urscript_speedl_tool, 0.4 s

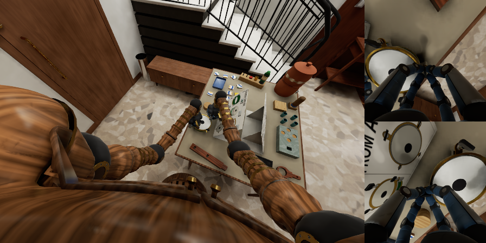R 273 940 594, 0 100 1, -83 -1 56, 10, tips 0 -14 180, 16 -1 180, 0 16 179, -17 1 180. L 92 939 520, 0 100 1, -55 1 -84, 12, tips 0 15 179, 17 -1 180, 0 -17 179, -18 1 180. Base. Camera 1018, 0 86 50, 100 0 0

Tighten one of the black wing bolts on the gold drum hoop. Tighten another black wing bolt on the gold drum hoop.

speedl(in_tool([0.002, 0.000, 0.001, 0.01, -0.01, 1.83]), a=5) # right
rq_move(255) # right
set_thumb([0.000, 0.019, -0.012]) # right
set_index([-0.027, 0.001, -0.015]) # right
set_middle([0.001, -0.028, -0.016]) # right
set_ring([0.034, -0.001, -0.016]) # right
speedl(in_tool([0.000, 0.000, 0.000, -0.01, -0.01, 1.83]), a=5) # left
rq_move(255) # left
set_thumb([0.000, -0.008, -0.004]) # left
set_index([-0.013, 0.002, -0.005]) # left
set_middle([0.000, 0.012, -0.005]) # left
set_ring([0.007, -0.001, -0.007]) # left
set_base([0.000, 0.000, 0.000])
